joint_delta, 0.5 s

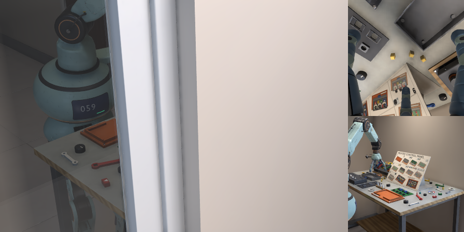R joints -50 41 76 -8 57 26, 373 456 110, 0 0 -100, 89 46 0, 142, tips 0 -82 147, 71 41 147, -71 41 147. Torso joints 251. Base. Camera 1956 -633 905, -80 41 -44, 47 88 -4

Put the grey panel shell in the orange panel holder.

R437664227503608679500
